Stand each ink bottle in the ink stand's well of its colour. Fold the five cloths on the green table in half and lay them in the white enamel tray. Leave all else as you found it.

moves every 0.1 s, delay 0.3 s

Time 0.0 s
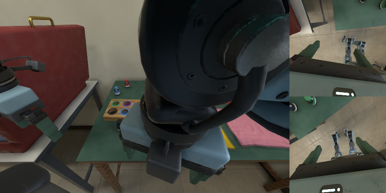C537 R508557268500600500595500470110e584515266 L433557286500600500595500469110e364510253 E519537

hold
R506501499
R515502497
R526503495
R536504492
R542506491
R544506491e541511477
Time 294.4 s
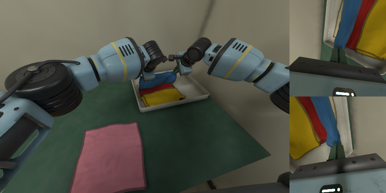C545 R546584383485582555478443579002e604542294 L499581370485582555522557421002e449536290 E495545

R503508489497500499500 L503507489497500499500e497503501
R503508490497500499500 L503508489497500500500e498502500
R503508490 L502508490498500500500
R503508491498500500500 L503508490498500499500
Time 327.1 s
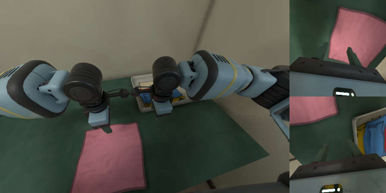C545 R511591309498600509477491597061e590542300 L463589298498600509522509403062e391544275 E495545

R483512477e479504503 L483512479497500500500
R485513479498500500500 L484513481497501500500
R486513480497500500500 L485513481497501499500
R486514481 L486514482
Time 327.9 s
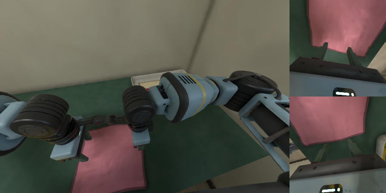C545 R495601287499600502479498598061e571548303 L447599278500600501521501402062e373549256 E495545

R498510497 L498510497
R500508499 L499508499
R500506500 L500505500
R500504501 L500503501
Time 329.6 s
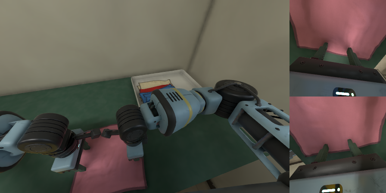C545 R492612282500600500480500598062e566555303 L443610273500600499520499402062e370555251 E495545

hold
hold
R500505500500500500496 L500505501499500500496
hold
L500504500499500499500
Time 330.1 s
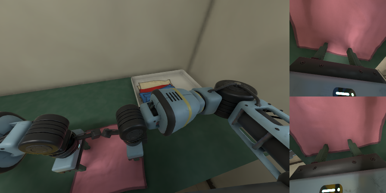C545 R491612282500600500480500598061e566555303 L443611274500600500520500402061e370555251 E495545

hold
R500505501501500500494 L500505500499500499494
hold
R500505501500500500495 L500505499499500500495
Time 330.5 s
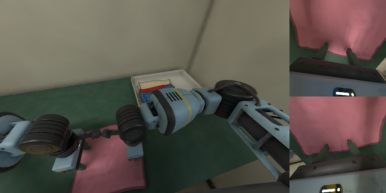C545 R491612282500600500480500598058e566555303 L443611274500600500520500402058e370555251 E495545

hold
R500505502501500501494 L500505499499500500494
hold
R500505502500500500495 L500505499499500499495
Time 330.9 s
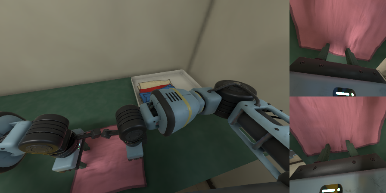C545 R491612282500600500480500598049e566555303 L443611274500600500520500402049e370555251 E495545

hold
R500505502501500500495 L500505499499500500494
hold
hold
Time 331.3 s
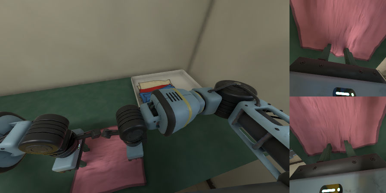C545 R491612282500600500480500598040e566555303 L443611274500600500520500402040e370555251 E495545

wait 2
R500505502500500500494 L500505499500500500495
hold
R500505502500500500495 L500505500499500499494
hold
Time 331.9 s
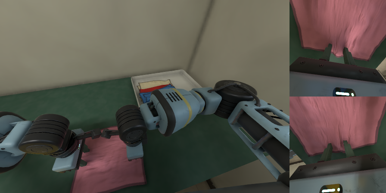C545 R491612282500600500480500598036e566555303 L443611274499600500520500402036e370555251 E495545

R501505501500500500494 L500505500500500500495
hold
R501505501500500500495 L500505500499500500495
hold
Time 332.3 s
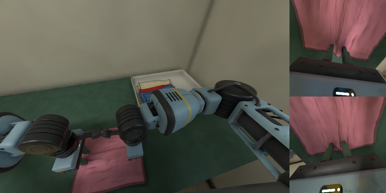C545 R491612282500600500480500598027e566555303 L443611274500600500520500402026e370555251 E495545

hold
hold
R500505501500500500494 L499505500500500499494
hold
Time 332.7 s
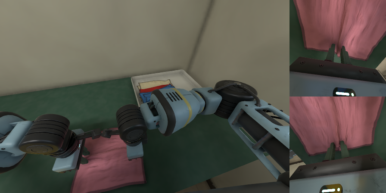C545 R491612282500600500480500598018e566555303 L443611274499600500520500402018e370555251 E495545

hold
hold
R501505501500500500495 L500505500499500500495
hold
hold
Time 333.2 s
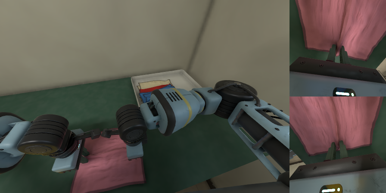C545 R491612282500600500480500598013e566555303 L443611274500600501520501402014e370555251 E495545

hold
R501505500500500499497 L499505500500500500496
hold
R501505500500500500497 L499505501500500500497
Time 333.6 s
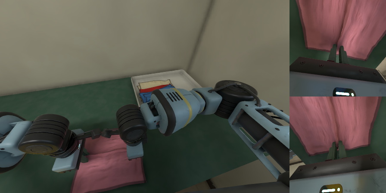C545 R491612282499600500480500598008e566555303 L443611274500600500520500402010e370555251 E495545

hold
hold
hold
hold
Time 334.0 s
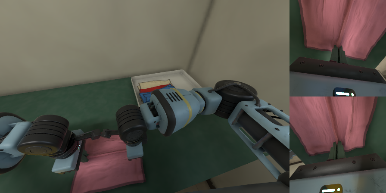C545 R491612282499600501479499598002e566555303 L443611273500600500520500402002e370555251 E495545

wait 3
R501504500 L499503502
R501502500 L499501502
R501498500 L499498502
R501494500 L499493502e499493501
R501489500e499491501 L500488501
R501486500e499489501 L500486500
R501485500e500489501 L500485500
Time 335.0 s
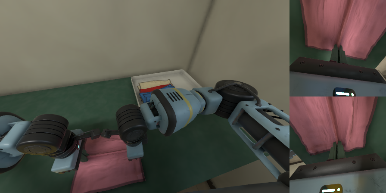C545 R491611282499600500479500598002e567555303 L443610274500600500520500402002e370555251 E495545

R501484500 L500485500
R501483501 L500483501
R501482501 L500482501
R501481502 L501481502
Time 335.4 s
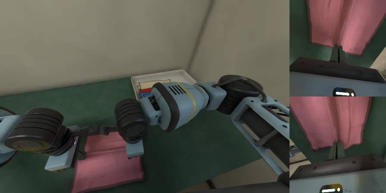C545 R492605282499600500480499598002e567551303 L443603274500600500520500402002e370551251 E495545

R502481502 L501480502
R502480503 L501479503
R502479503 L502479504
R503478504 L502479504
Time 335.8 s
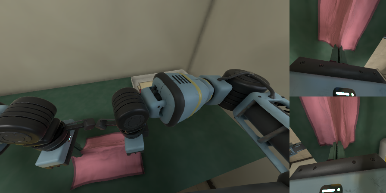C545 R492597282499600500480499598002e567547303 L444595274500600500520500402002e370547252 E495545

R503478505 L503479504
R505480508501500500500 L505479508501499500500
R509481512502500500500 L508480512
R512482517503500500500 L512482516503500501500e513487516
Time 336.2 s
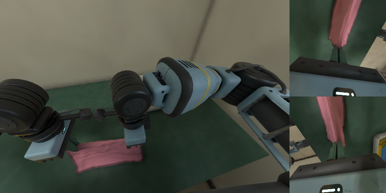C545 R493587284499600500480500598002e568542304 L445586276500600500520500402002e371543254 E495545

R515483523504499501500 L515483520504500501500e516487518
R519484527505499501500 L519484525505499501500e520487521
R521485530506500501500e525490495 L521485528506499501500e524488523
R522486532507500501500 L522485529507500502500
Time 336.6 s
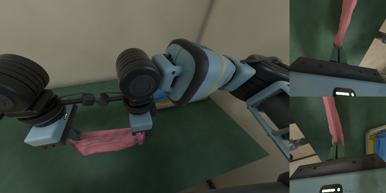C545 R496580289499600503480497598002e572537303 L448578281499600503521503402002e375538260 E495545

R522485533507499501500 L522484530507500501500
R521487533507499501500 L522487530507499501500e524488517
R520488534507499501500 L521489531507499502500e522480513
R519491535507499501500 L519491533507499502500e524481512
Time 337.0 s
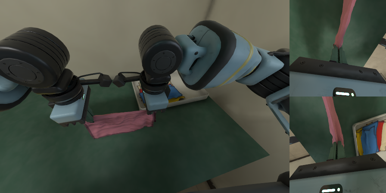C545 R506572304497599512479487597002e582533301 L458570294497599512521513403002e385533269 E495545

R518494536507500502500 L519494534507499501500e521489511
R517497537507500502500 L518498536507500501500
R517498538507499501500 L517499537507500502500
R516499538507499501500 L516500537507499502500
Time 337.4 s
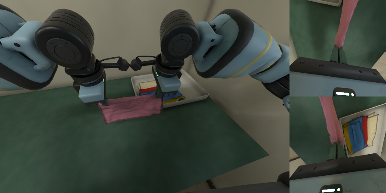C545 R514568319494597522477477595002e592532299 L467565308494597522522522405002e395526276 E495545

R516500538507500502500e512502495 L516501538508499501500
R516500538507500502500 L515502538508499501500
R516499539508499502500 L515501537507499502500
R516500539508499502500 L516501538507500502500
